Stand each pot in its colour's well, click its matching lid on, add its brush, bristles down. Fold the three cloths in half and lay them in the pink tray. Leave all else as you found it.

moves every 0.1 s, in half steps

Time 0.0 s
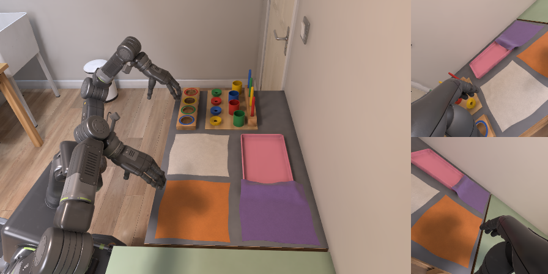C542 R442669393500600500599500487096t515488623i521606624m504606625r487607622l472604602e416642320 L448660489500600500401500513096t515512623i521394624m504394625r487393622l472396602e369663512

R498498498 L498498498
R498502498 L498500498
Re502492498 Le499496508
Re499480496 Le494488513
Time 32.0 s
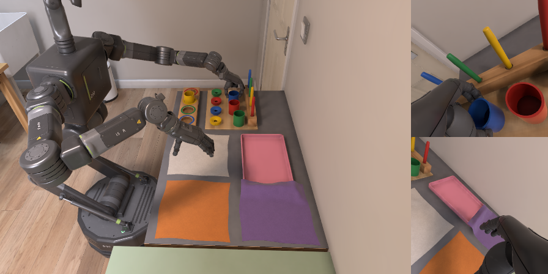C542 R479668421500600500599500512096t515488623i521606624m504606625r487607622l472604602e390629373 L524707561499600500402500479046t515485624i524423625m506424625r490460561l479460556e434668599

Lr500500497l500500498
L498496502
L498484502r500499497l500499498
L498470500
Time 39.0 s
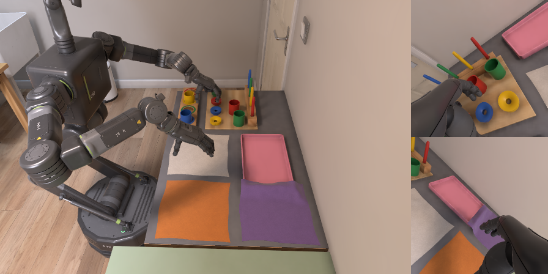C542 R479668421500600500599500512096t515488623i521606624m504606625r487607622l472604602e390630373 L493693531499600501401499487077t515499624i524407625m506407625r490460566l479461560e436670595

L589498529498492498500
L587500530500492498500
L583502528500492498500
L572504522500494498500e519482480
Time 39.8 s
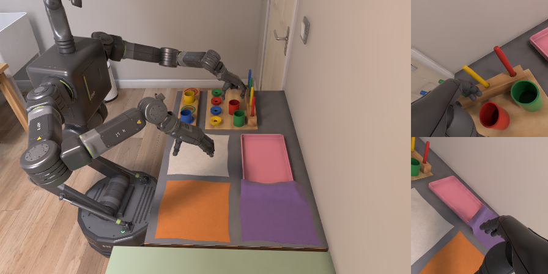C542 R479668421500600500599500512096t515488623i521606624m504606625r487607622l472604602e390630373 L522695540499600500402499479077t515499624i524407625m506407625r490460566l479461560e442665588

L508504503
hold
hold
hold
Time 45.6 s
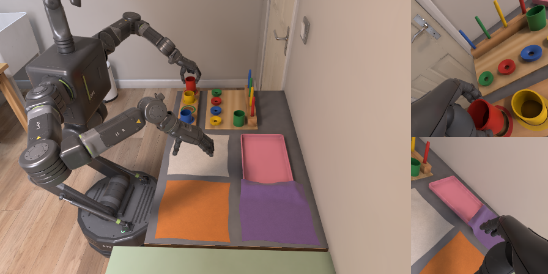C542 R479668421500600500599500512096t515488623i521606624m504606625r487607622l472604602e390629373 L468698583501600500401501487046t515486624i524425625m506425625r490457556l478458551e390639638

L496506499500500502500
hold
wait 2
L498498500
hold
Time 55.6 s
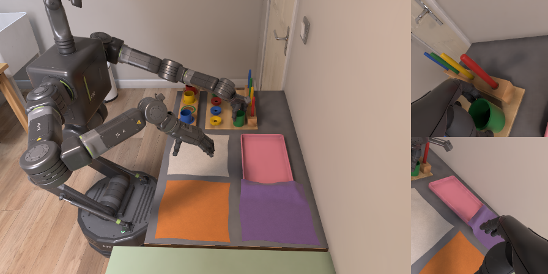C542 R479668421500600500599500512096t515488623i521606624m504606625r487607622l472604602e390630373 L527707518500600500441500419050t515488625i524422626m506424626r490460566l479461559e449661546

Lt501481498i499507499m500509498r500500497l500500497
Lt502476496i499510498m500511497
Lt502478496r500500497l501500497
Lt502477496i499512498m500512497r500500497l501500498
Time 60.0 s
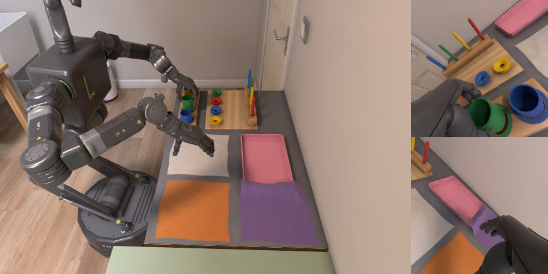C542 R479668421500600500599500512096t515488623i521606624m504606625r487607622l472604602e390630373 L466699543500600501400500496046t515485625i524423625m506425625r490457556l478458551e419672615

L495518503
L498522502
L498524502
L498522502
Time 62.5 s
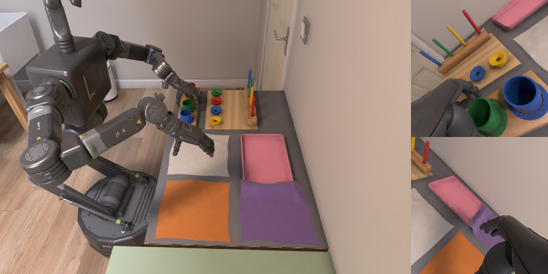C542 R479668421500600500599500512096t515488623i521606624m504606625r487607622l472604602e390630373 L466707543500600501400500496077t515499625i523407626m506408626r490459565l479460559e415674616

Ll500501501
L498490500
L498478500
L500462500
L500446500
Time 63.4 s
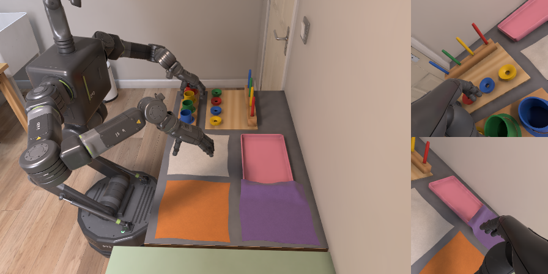C542 R479668421500600500599500512096t515488623i521606624m504606625r487607622l472604602e390630373 L472695543500600501400500496077t515499625i523407626m506408626r490459566l478461560e423671612

L591500497
L595502497
L583514496
L563528497
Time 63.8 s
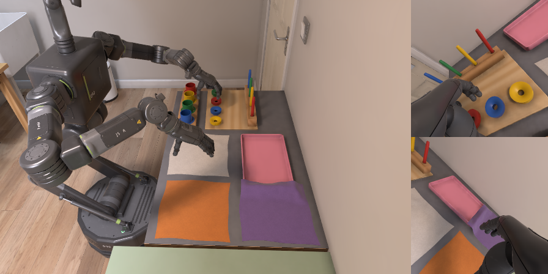C542 R479669421500600500599500512096t515488623i521606624m504606625r487607622l472604602e390629373 L494696541499600501400499496077t515499625i523407626m506407626r490459566l478461560e429670605

L543542498498500498500
L524548499
L510542499
L504530501
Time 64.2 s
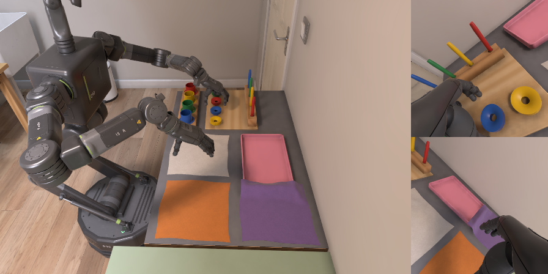C542 R479668421500600500599500512096t515488623i521606624m504606625r487607622l472604602e390629373 L500705541499600500400499496077t515499625i523407626m506407626r490459566l478461560e429673602

L502514500
hold
L498500500
hold
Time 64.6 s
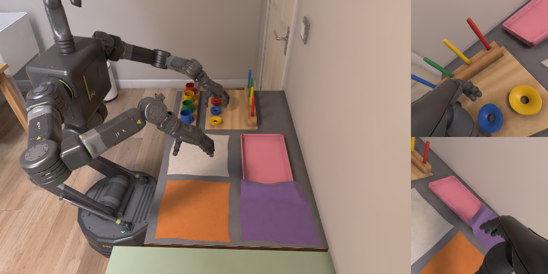C542 R479668421500600500599500512096t515488623i521606624m504606625r487607622l472604602e390629373 L501707541500600500400500496077t515499625i523407626m506407626r490459566l478461560e429674602

hold
L498506502
L498514502t500495500i500502500m500503499r500500499l501500499
L498520502t500500499i500499500m501500500r500501500l501500500
L498520502t500495500i500503500m500503500r500500499l500499499
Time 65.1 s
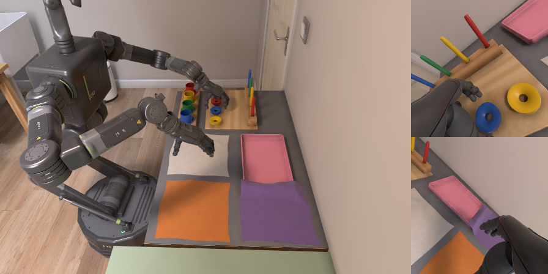C542 R479668421500600500599500512096t515488623i521606624m504606625r487607622l472604602e390629373 L501710541500600500400500496073t515497625i523408626m506409625r490459566l479461559e428675602

L498522502t500500499i500501500m500501500r500500501l500500501
L498520502t500495500m500503500r501500500l500499500
L498512500t500501500i500501500m501500500r500500501l500500501
Lm500499500
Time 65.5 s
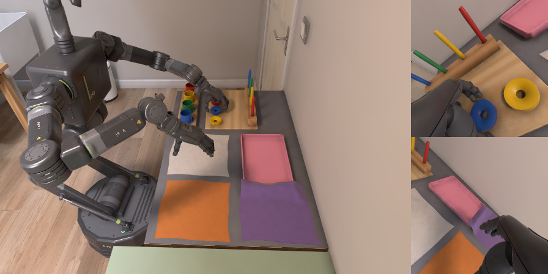C542 R479668421500600500599500512096t515488623i521606624m504606625r487607622l472604602e390629373 L501715541500600500400500496069t515494624i523409626m506411625r490460566l479461560e427677602

Lm500499500
hold
Lt500497500i500501500m500503500
Lt500495500i500504500m500505500
Lm500505500
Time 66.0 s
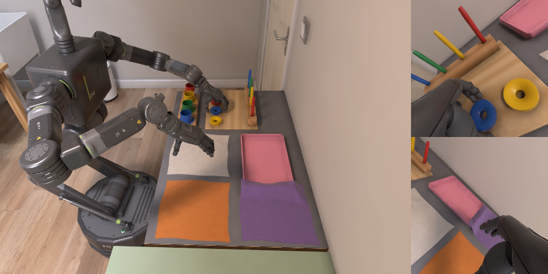C542 R479668421500600500599500512096t515488623i521606624m504606625r487607622l472604602e390629373 L501715541500600500400500496065t515493624i523413626m506414625r490460566l478461560e427677602

Lt500495500i500504500m500505500
Lt500496500i500504500m500505500
Lt500496500i500504500m500505500
Lt500496500i500504500m500505500
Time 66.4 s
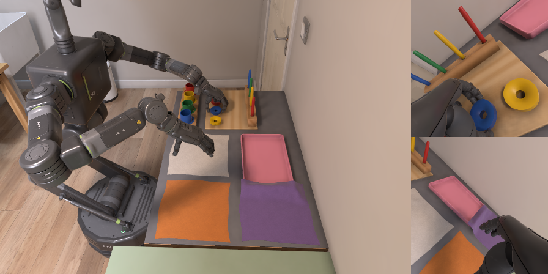C542 R479668421500600500599500512096t515488623i521606624m504606625r487607622l472604602e390629373 L501715541500600500400500496055t515488624i523418626m506420625r490460566l478461560e427677602

Lt500496500i500504500m500505500
Lt500496500i500504500m500502500
Lt500501500i500505500m500499500
Lt500499500i500501500m500501500
Lt501487498i500505499m500507498r500500498l501500498
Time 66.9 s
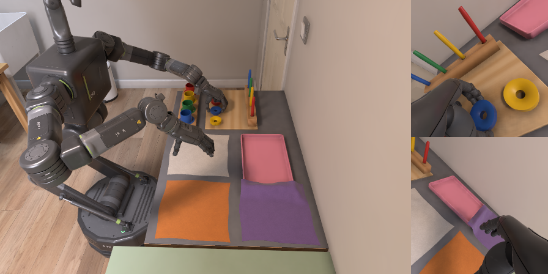C542 R479668421500600500599500512096t515488623i521606624m504606625r487607622l472604602e390629373 L501715541500600500400500496052t515488625i523421626m506421626r490460566l478461560e427677602

Lt502473495i499511498m500513497r500500497l501500497
Lt502466492i499516497m499516495r500500497
Lm499516495r500500497l501500497
Lt502467492i498518497m499518495r500500497
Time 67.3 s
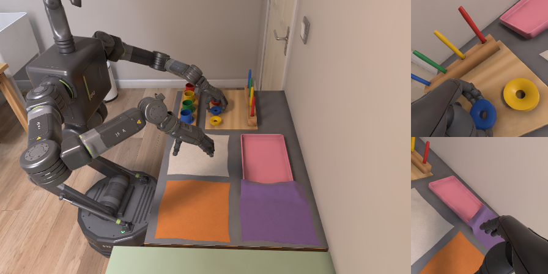C542 R479668421500600500599500512096t515488623i521606624m504606625r487607622l472604602e390629373 L501715541500600500400500496048t515485624i524422625m506422625r490460562l479461556e427677602

Lm500518495r500500497l500500498
Lt503466491r500500497l500500498
hold
L500496502i499516497r500499497l500499498
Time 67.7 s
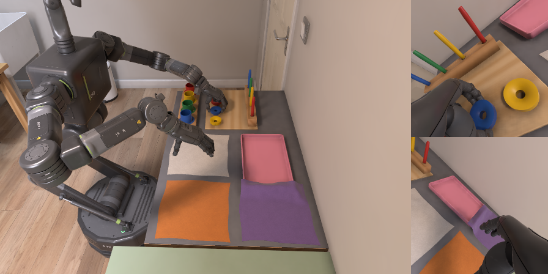C542 R479668421500600500599500512096t515488623i521606624m504606625r487607622l472604602e390629373 L501715541500600500400500496047t515485624i523423625m506423625r490460559l479461554e427677602

L500484502
L498470502
L496452499r500499498l500499498e513478506
L490442497
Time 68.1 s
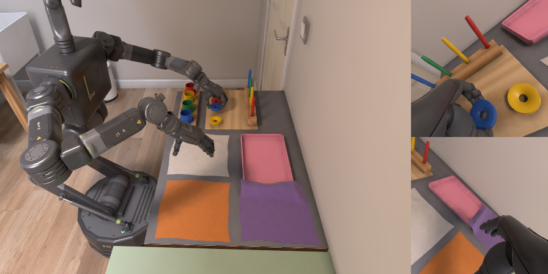C542 R479669421500600500599500512096t515488623i521606624m504606625r487607622l472604602e390630373 L501709541500600500400500496047t515485624i524423625m506423625r490459557l478459552e428675602

L473432488
L455430476r499498499
L442436468500502500500
L435446463
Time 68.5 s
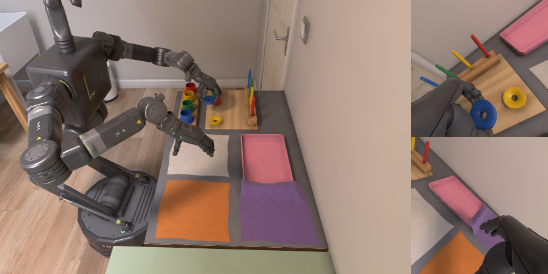C542 R479668421500600500599500512096t515488623i521606624m504606625r487607622l472604602e390630373 L492695536500600500400500497047t515485624i524423625m506423625r490457556l478459551e431671602

L427464457500506500500
L422484451502508502500
L422498449502510502500
L426502453500510502500
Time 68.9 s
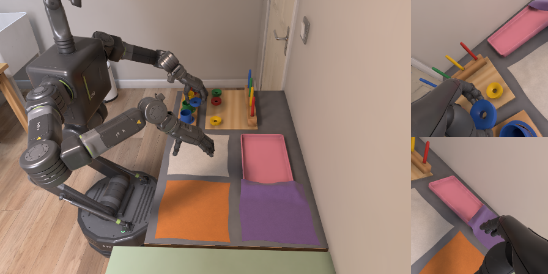C542 R479668421500600500599500512096t515488623i521606624m504606625r487607622l472604602e390630373 L475691525500600500400500503047t515485624i524423625m506423625r490457556l478459551e433673597

L436512469e500514486
L450522485500504500500
L466524495
L480518501
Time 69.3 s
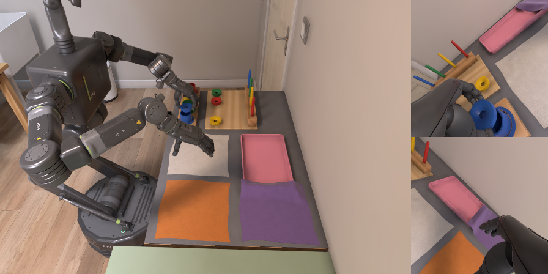C542 R479668421500600500599500512096t515488623i521606624m504606625r487607622l472604602e390630373 L466695522500600500400500505047t515485624i524423625m506423625r490457556l478459551e432676596

L490510503500500502500
hold
hold
hold
L498500502498500500500
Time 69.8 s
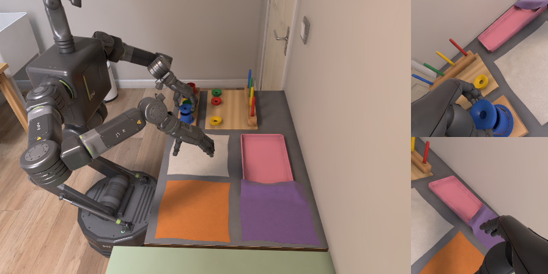C542 R479669421500600500599500512096t515488623i521606624m504606625r487607622l472604602e390630373 L465696522499600500400499505047t515485624i524423625m506423625r490457556l478459551e431677596

L496504501
L496506501
L496506501
L498506502
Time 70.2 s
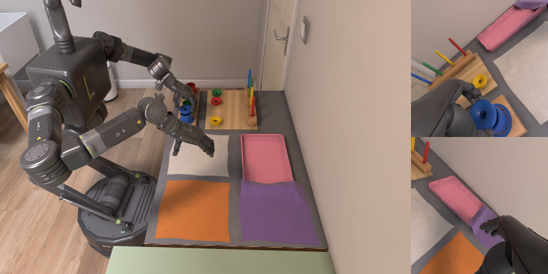C542 R479668421500600500599500512096t515488623i521606624m504606625r487607622l472604602e390630373 L464698522499600500400499505047t515485624i524423625m506423625r490457556l478459551e430678597

L498508502
L500506502
L500504502
L498504502
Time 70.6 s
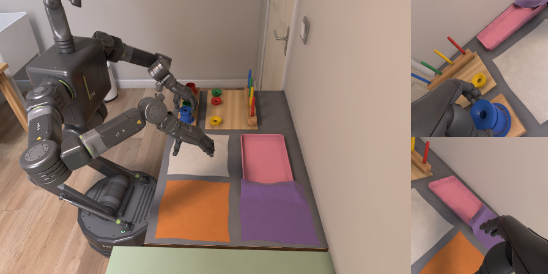C542 R479668421500600500599500512096t515488623i521606624m504606625r487607622l472604602e390630373 L465699522499600500400499505047t515485624i524423625m506423625r490457556l478459551e429678597

L498506502
L498506502
L498506502
L498504502
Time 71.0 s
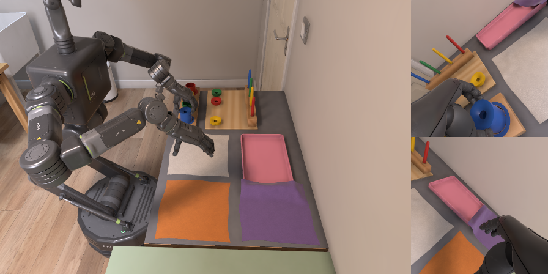C542 R479668421500600500599500512096t515488623i521606624m504606625r487607622l472604602e390630373 L465701522499600500400499505047t515485624i524423625m506423625r490457556l478459551e429679598

L498504502
L498508502
L498510502
Lt504466491i497517497m500517496l500499500
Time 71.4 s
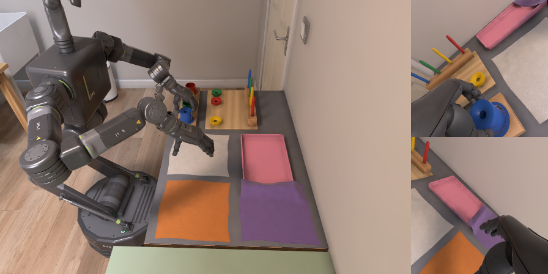C542 R479668421500600500599500512096t515488623i521606624m504606625r487607622l472604602e390630373 L465701522500600499400500505047t515485624i524423625m506423625r490457556l478459551e428679598

hold
hold
L498510502
L498512502
L498514502
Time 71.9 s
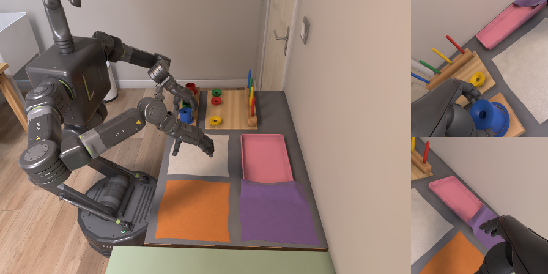C542 R479668421500600500599500512096t515488623i521606624m504606625r487607622l472604602e390630373 L465701522500600499400500505047t515485624i523423625m506423625r490457556l478458551e428679598

L498516502
hold
L498516502
hold
Lt502466491i499517497m499517495
hold
L498508502
L498502502
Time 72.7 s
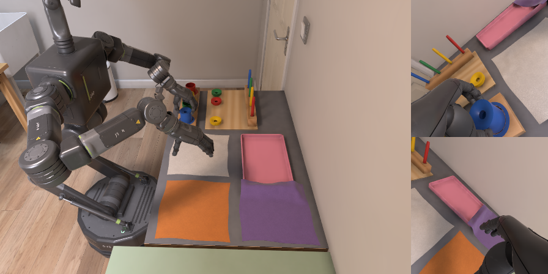C542 R479668421500600500599500512096t515488623i521606624m504606625r487607622l472604602e390630373 L464701522500600499400500505047t515485624i524423625m506423625r490457556l478458551e428679598

L500496502
L498490502
L498486502
L498486502
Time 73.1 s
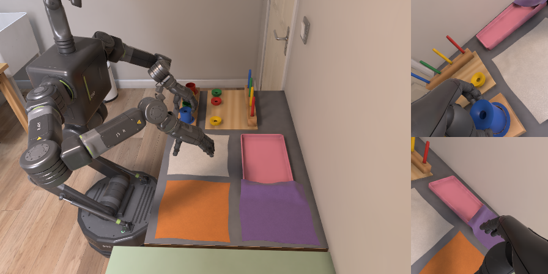C542 R479668421500600500599500512096t515488623i521606624m504606625r487607622l472604602e390630373 L465700522499600500400499505047t515485624i524423625m506423625r490457556l478458551e429679597

L498490502
hold
hold
hold
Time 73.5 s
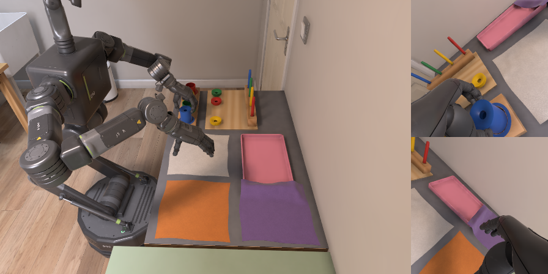C542 R479668421500600500599500512096t515488623i521606624m504606625r487607622l472604602e390630373 L464699522500600500400500505047t515485624i524423625m506423625r490457556l478458551e429678597

L498504500
L500510500
L500510500
L498508502
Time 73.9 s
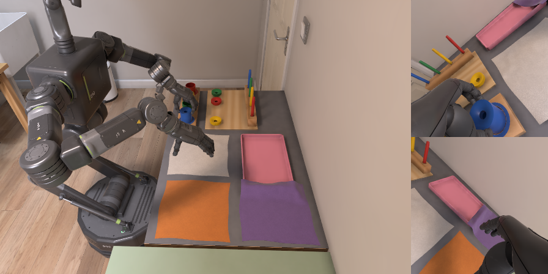C542 R479668421500600500599500512096t515488623i521606624m504606625r487607622l472604602e390630373 L465701522499600500400499505047t515485624i524423625m506423625r490457556l478458551e429679597

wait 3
Lt501482497i499509499m500509498
Lt500499500i500501500m500501500
Lt500501500i500499500m500499500
Lt500501500i500498500m500499500
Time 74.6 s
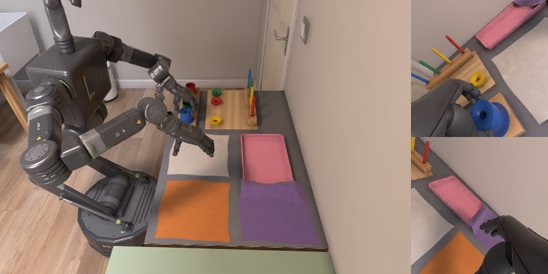C542 R479668421500600500599500512096t515488623i521606624m504606625r487607622l472604602e390630373 L465701522500600500400500505051t515487624i524421626m506422625r490457556l478458551e429679597

Lt500501500i500498500m500498500
Lt500502500i500497500m500497500
Lt500508500i500493500m500491500r500502504l501502502
Lt500511500i500488500m500487500l500501502
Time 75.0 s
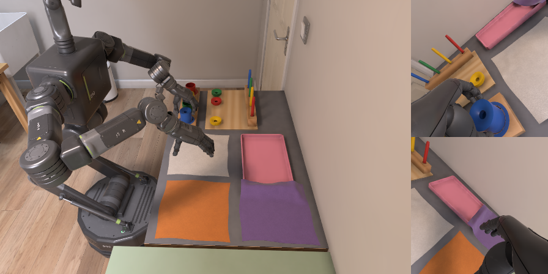C542 R479668421500600500599500512096t515488623i521606624m504606625r487607622l472604602e390630373 L464701522499600500400499505063t515493625i524415626m506415625r490458558l478459552e428679597

Lt500510500i500490500r500502507l500501504
Lt500505500r500500504l500501503
Lr500500504l501502504
Ll501501503
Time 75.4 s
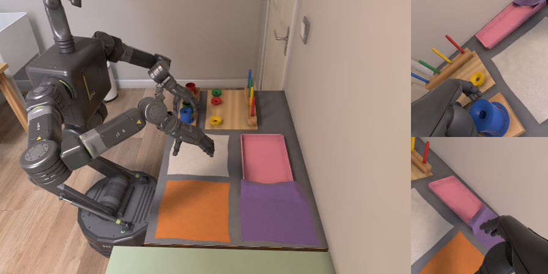C542 R479668421500600500599500512096t515488623i521606624m504606625r487607622l472604602e390630373 L465701522499600500400499505078t515500624i524407626m506407625r490459563l478460556e428679597

Lm501500500r500500502l501501503
Lr500500502
Ll500500502
Lr500501501
hold
L500490502
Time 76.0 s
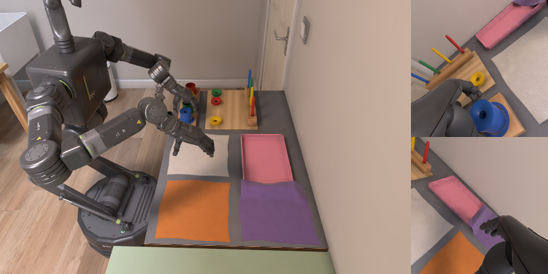C542 R479668421500600500599500512096t515488623i521606624m504606625r487607622l472604602e390630373 L465701522499600500400499505078t515500624i524407626m507407625r490460566l478461560e428679597

L498478502l501500500
L504468501
L514462500
L536468499e521476493
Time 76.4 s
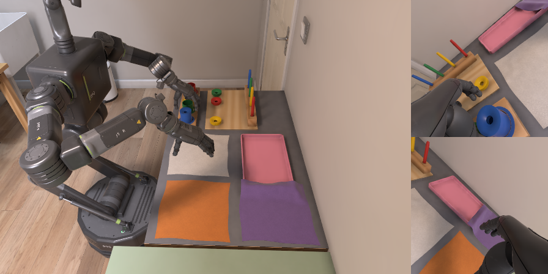C542 R479668421500600500599500512096t515488623i521606624m504606625r487607622l472604602e390630373 L467695522500600500400500505078t515500624i524407626m507407625r490460566l479461560e431677596

L567484499
L587498498
L593502499
L593506499
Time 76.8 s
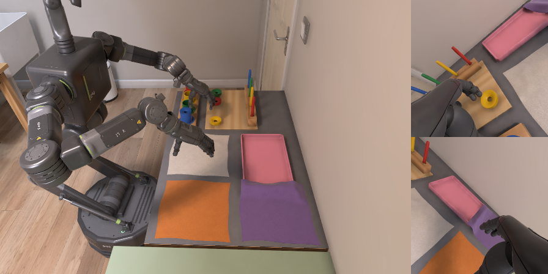C542 R479669421500600500599500512096t515488623i521606624m504606625r487607622l472604602e390629373 L486694521499600500400499505078t515500625i524407626m507407625r490460566l479461560e435673593

L587512498500500498500
L569528500
L542548500
L520556501
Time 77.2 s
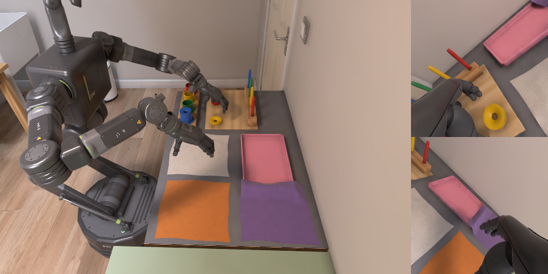C542 R479669421500600500599500512096t515488623i521606624m504606625r487607622l472604602e390629373 L498700520499600500400499505078t515500625i524407626m507407625r490460566l479461560e437674589

L510548501e492514501
L504530501
hold
hold
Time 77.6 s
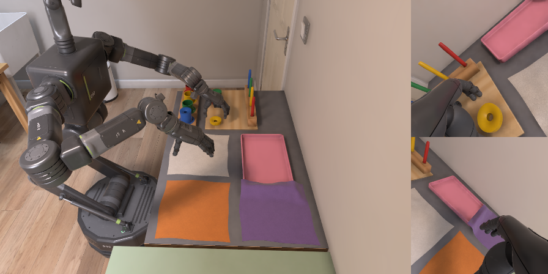C542 R479668421500600500599500512096t515488623i521606624m504606625r487607622l472604602e390630373 L500708520499600500400499505078t515500625i524407626m507407625r490460566l479461560e436676589

hold
L498506502t500498500m500501500
L500514502t501493501i500503500m500504500r500500498l500500499
L500520502t500499500i500499500m500501500r501500500l500499500
L498522500t500493500i500503500m500504500r500500499l500500499
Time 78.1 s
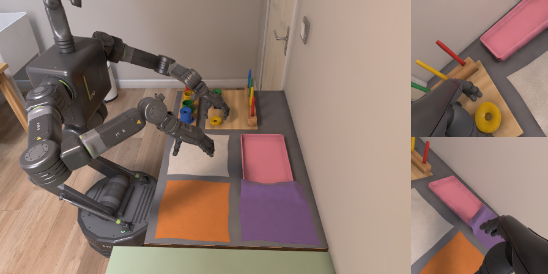C542 R479668421500600500599500512096t515488623i521606624m504606625r487607622l472604602e390630373 L500710520500600500400500505072t515496625i524408626m507409625r490460565l479461559e435677589

L498522500t500501500i500501500m500501500r500500501l500500501
L498516500t500497500i500502500m500503500l500501500
L498510502t500503500m500499500l500500501
L498502502
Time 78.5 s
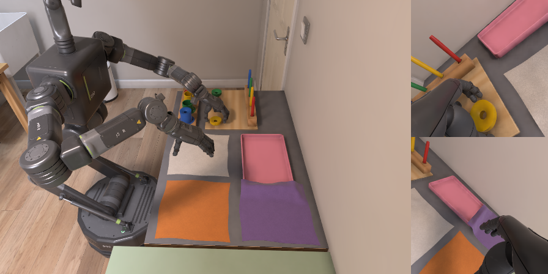C542 R479668421500600500599500512096t515488623i521606624m504606625r487607622l472604602e390630373 L500714520500600500400500505069t515494625i524410626m507411625r490460566l478461559e434678589

hold
hold
Li500501500m500503500
Lt500498500i500504500m500505500
Lm500505500
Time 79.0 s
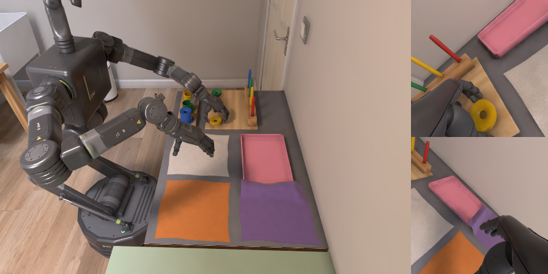C542 R479668421500600500599500512096t515488623i521606624m504606625r487607622l472604602e390630373 L500714520500600500400500505068t515496625i524412626m507414625r490460566l478461560e434678589

Li500504500m500505500
Lt500498500i500504500m500505500
Lt500498500i500504500m500505500
Lt500498500i500504500m500505500
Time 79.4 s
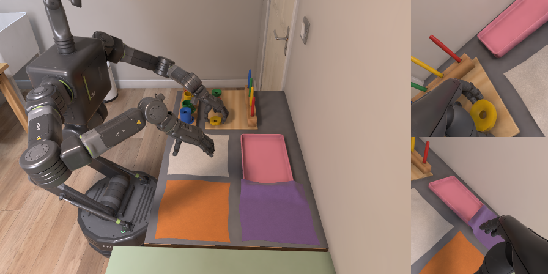C542 R479668421500600500599500512096t515488623i521606624m504606625r487607622l472604602e390630373 L500714520500600500400500505061t515494625i524417626m507419625r490460566l478461560e434678589

Lt500497500i500505500m500505500
Li500505500m500505500
Lt500497500i500505500m500505500
Lt500497500i500505500m500505500
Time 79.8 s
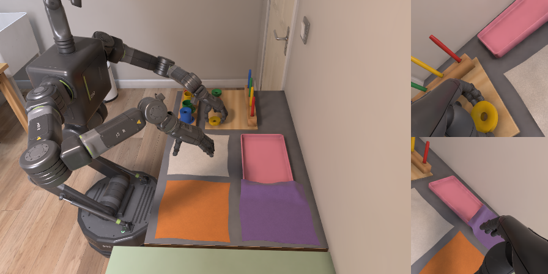C542 R479668421500600500599500512096t515488623i521606624m504606625r487607622l472604602e390630373 L500714520500600500400500505053t515491625i524423626m507424626r490460566l478461560e434678589

Lt500502500i500506500m500501500
Li500506500
Lt500494500i500503500m500504499l501500499
Lt501478498i499507498m499510497r500500498l501500498
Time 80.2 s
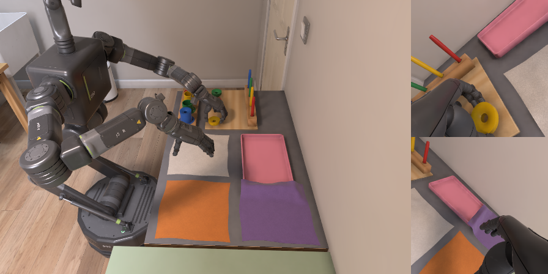C542 R479668421500600500599500512096t515488623i521606624m504606625r487607622l472604602e390630373 L500714520500600500400500505050t515492625i524427626m507427625r490460566l479461560e434678589

Lt502466494i498512497m499515495r500500497l501500497
Lt503465493i498515496m499515495r500500497
Lt503464492i498518495m500518494r500500497l501500497
Lt502465492r500500497
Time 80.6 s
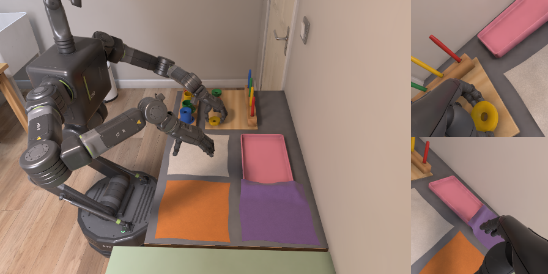C542 R479668421500600500599500512096t515488623i521606624m504606625r487607622l472604602e390630373 L500714520500600500400500505047t516489625i523427625m506428625r490460562l479461556e434678589

Lr500500497l500500498
Lr500500497l500500498
L500496502
L500484502r500499497l500499498
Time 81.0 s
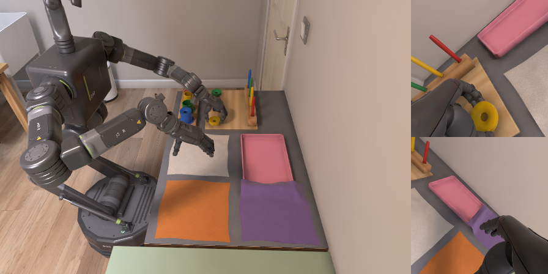C542 R479668421500600500599500512096t515488623i521606624m504606625r487607622l472604602e390630373 L500714520500600500400500505047t515490625i523427625m506428625r490460559l479461554e434678589

L498470502
L495454503500500498500
L493442509r500499499l500499499
L480434526
